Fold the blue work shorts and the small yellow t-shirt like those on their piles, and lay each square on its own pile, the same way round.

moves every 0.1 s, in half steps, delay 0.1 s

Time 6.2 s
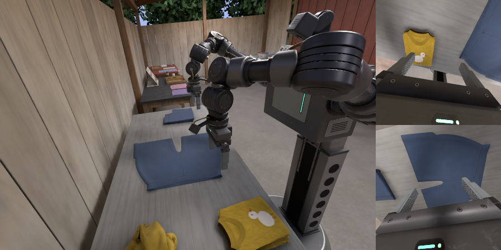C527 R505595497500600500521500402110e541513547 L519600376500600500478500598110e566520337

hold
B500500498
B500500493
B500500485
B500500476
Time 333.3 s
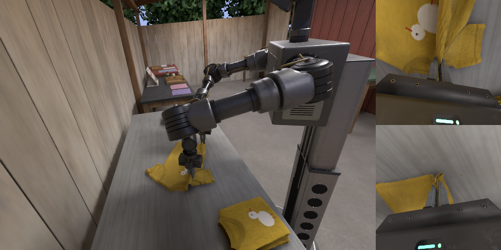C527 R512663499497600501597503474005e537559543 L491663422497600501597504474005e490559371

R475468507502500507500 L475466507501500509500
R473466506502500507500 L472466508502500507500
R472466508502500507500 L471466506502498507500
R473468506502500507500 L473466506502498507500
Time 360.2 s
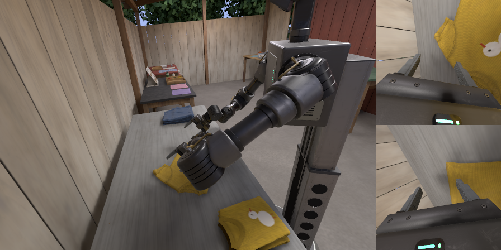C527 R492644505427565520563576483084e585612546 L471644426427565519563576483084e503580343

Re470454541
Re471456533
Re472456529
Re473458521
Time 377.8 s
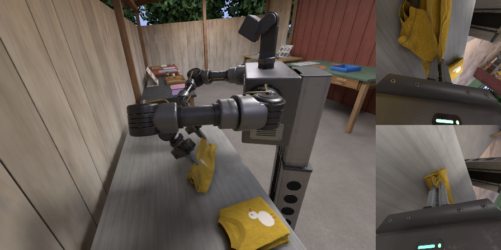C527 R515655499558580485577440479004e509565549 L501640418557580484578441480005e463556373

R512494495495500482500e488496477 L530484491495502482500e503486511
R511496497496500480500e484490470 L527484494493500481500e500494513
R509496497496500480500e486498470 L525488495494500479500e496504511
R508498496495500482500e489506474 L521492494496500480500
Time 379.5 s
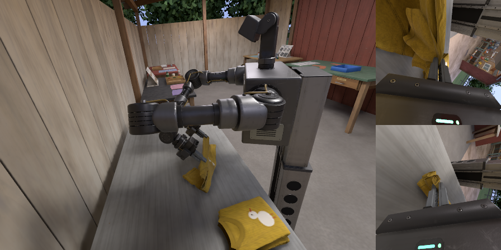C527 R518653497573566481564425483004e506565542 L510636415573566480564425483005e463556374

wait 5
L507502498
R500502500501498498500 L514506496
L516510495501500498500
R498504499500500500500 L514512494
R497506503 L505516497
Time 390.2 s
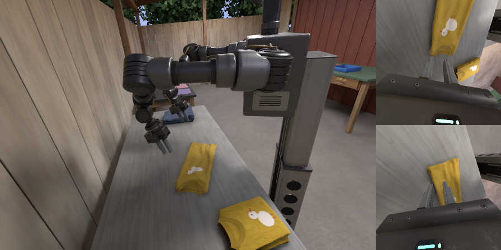C527 R488625507536593490590463476022e506527543 L466625426536593490589463476025e463524386

R501498496 L503498497 B477499539
L507496492 B469498554
R507494490 L507496490502498501500 B463498563
L507496492 B462498564
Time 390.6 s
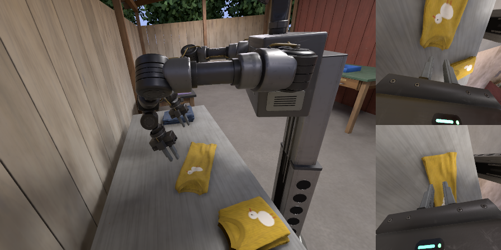C527 R489626491537593495592463488022e504527532 L478626408537593495592462487025e477524371

B464498559
B470498550
B479499534
B491500515
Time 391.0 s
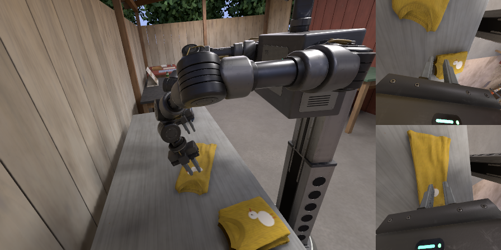C527 R497625470537593501593463503022e503527512 L500625386537593502593463503025e506524348

R494502505 L494502506
hold
hold
hold
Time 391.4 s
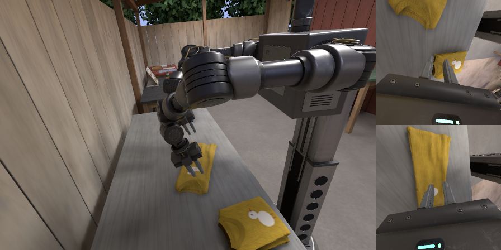C527 R497626469537593502593463504022e504527509 L501626386538593502593462504025e510524346

hold
R505498497
hold
hold
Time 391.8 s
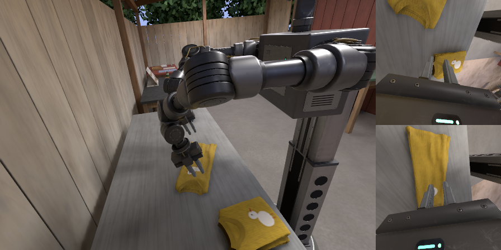C527 R497625468537593502593463504022e504527509 L501625385537593502593463504025e510524346

hold
hold
R500500500497490503507 L505500506497490503505
R498502499496478505513 L505502512496478505511
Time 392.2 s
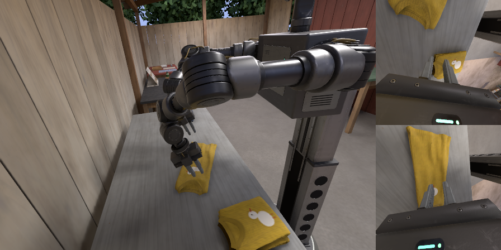C527 R497625469537593502593463505022e504527509 L501625385537593502593463505025e510524346

R494504500496474507500 L508506521496474507500
R490508499496474507508 L512508529496474507510
R487510502494474506500 L517510539494474506500
R487510502494474506505 L519510546494474506506
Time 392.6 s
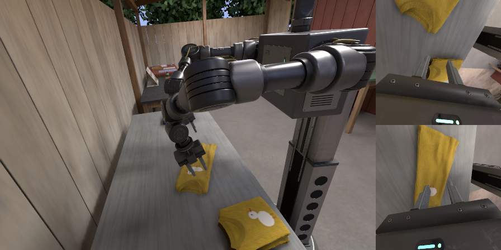C527 R495627469532595505592468524042e503526508 L503627390532595505592468524041e511527344

R485512502494474506500 L521512553494474506500
R484514499496474507506 L524514558496474507505
R484516499496474507500 L525516560496474507500
R484516499495474509506 L523516560496474507506e493516536
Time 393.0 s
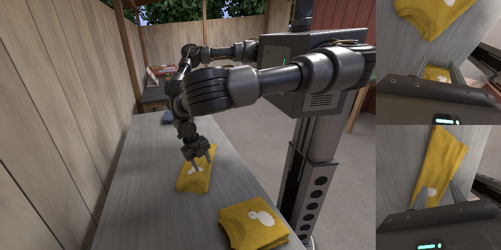C527 R492630469526596507587474542053e503526506 L508630402526596507587474542052e510531347

R484518499494474506500 L524518562494474506500
R484518499494474506506e498516499 L524518564494474506506
R485518500494474506500e499516502 L523518562496476507500
R485518500496474507505e499512497 L519518559496474507506
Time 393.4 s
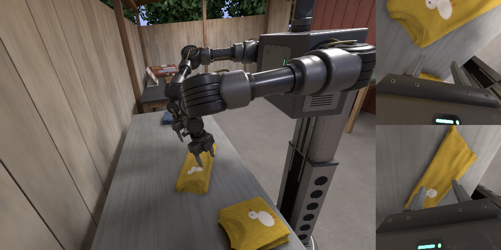C527 R489633468520598507578480559065e503528504 L513634415520598507578480559064e508536356

R488518498496476507500 L517518553496474507500
R489518496496476507505 L512518548496476507504
R493518496494476506500e500514506 L509518545496476505500
R494518494494478506504 L509518545496478505504
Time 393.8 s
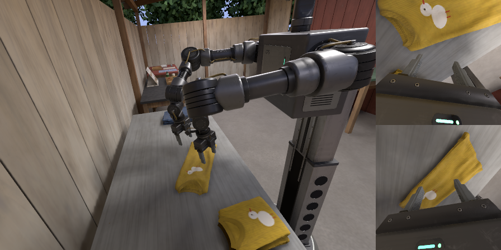C527 R486637468514599507566486573075e503530504 L516637426514599507567486573074e508541366

R494520492496480507500 L507518544496478507500
R493520487496478507504 L506520546496480507505
R495522484496478505500 L507522544496480505500
R497524482496478505505 L507524544496478505504
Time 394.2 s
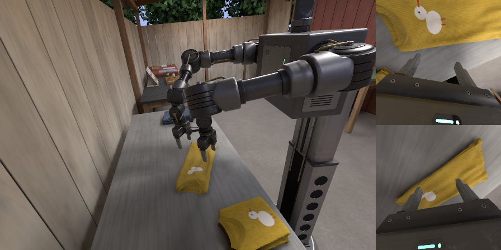C527 R485642466509600505554491584083e503533504 L517642436508599505555491583083e509545376

R498524480496480505500 L506524542494478505500
R497524482494480505504e501524496 L503524539494480506504
R497524482494480506500e503532505 L502526534496480507500
R498526485496480507504e505532506 L501526530496480505505
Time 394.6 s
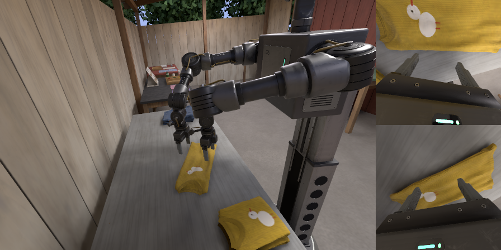C527 R484647462505600503541496591092e503537501 L518647444504600502541496591091e512551387

R500524487496478507500 L501524523496478505500
R501524490496480505500 L499524516496480505500
R502528492497488503500 L498528512499488504500e515534513
R503530497 L498530508499496502500e514534509
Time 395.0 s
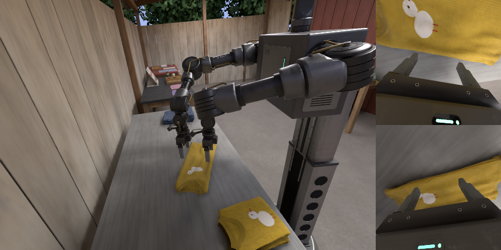C527 R484652460500600500527500596096e504542502 L518652449501600500527500596096e515555395

R503530497 L496530505
R505530497e506530500 L494530505
R506526500e506532502 L495524503
R504516501e505522504 L499516502e508520500
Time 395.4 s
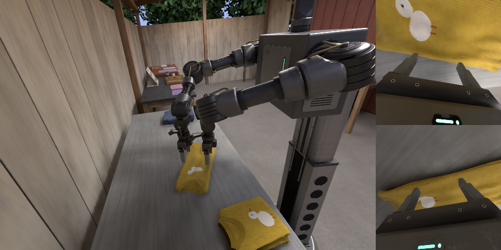C527 R485659459500600500527500596096e505548501 L517659450500600500526500596096e518561397

Re503512503 L500508500
hold
hold
hold
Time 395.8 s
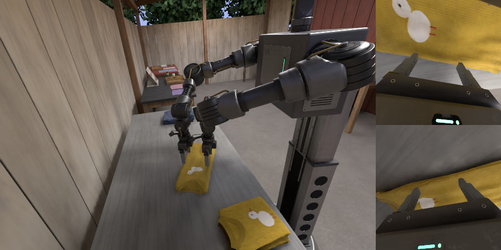C527 R485660459500600500527500596096e506551501 L517660450500600500527500596096e519564397

R502502501 L499502502
R500506500 L499504502
R500510500 L502510501
R500514500 L502514501
R502516501 L500516500
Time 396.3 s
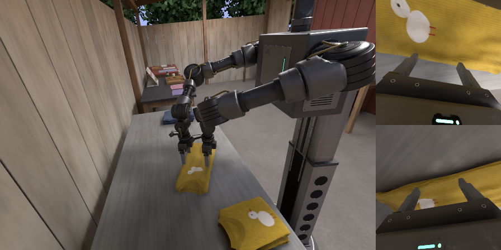C527 R485662459500600500527500596096e506552501 L517662451500600500526500596096e519564397

R502518501e505520497 L500516500e507520498
R502520501e506526500 L502518501e509526497
R500520500e506526500 L502520501e511524499
R500516500e505518497 L500518500
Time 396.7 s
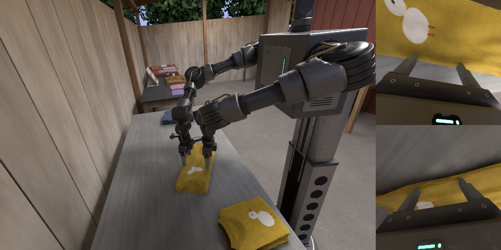C527 R485666459500600500527500596096e507556501 L517665451500600500527500596096e521568397

R502514501e504514495 L502516501
R500510500 L500510500
R500508500 L500508500
hold
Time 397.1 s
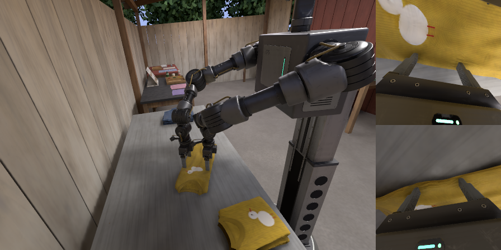C527 R485669459500600500527500596096e508559500 L517669451500600500527500596096e522571398

hold
hold
hold
R502504501 L500502500
L500504500
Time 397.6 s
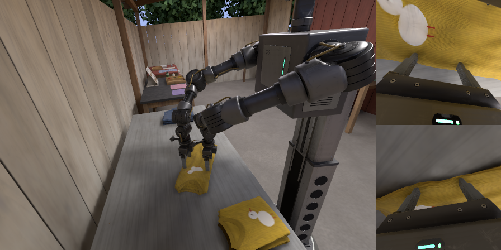C527 R485669459500600500527500596095e508559500 L517669451500600500527500596096e522571398

R500504500 L502506501
R498504499 L502506501
R500506500 L500506500
hold
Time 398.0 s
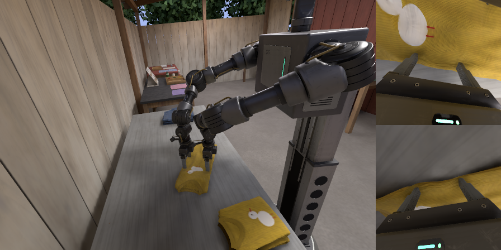C527 R485670459500600500527500596095e508559500 L517670451500600500527500596096e523571398

hold
R500506500500498500494 L501506498500500500492
hold
R499506496500500500493 L499506496500500500490
R498506493 L498506493500500500494
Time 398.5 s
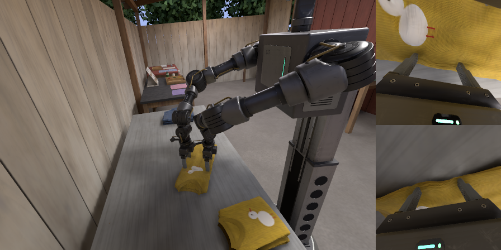C527 R485670459500600500526500597090e508560499 L517670451500600500527500596090e523572398

R498506493500500500496 L497506491500500500492
R498506493 L497506491
R498506493500500500494 L497506491500500500496
R497506491 L497506491
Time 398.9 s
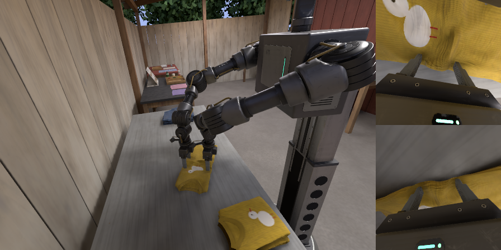C527 R485670459500600501526500596080e508560498 L517670450499600500527500596079e522572397

R496506492500500500496 L497506491500500500494
R499506491 L497508491
R498506493500500500494 L497506491498500499496
R499508491 L497506489
